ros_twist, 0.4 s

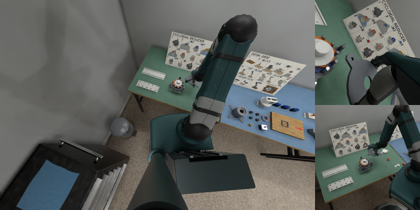R 510 -179 151, -2 -20 -98, 99 -12 0, 96, tips 15 -16 120, 21 111 121, 4 111 124. Base. Camera -4 169 926, 36 -2 -93, -7 -100 0

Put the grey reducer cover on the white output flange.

twist: {linear: {x: 0.013, y: 0.224, z: 0.005}, angular: {x: 0.00, y: 0.00, z: 0.45}}
gripper: {position: 0.096}
thumb: {thumb_x: 0.000, thumb_y: 0.000, thumb_z: 0.000}
index: {index_x: 0.000, index_y: 0.000, index_z: 0.000}
middle: {middle_x: 0.000, middle_y: 0.000, middle_z: 0.000}
cmd_vel: {linear: {x: 0.000, y: 0.000}, angular: {z: 0.000}}
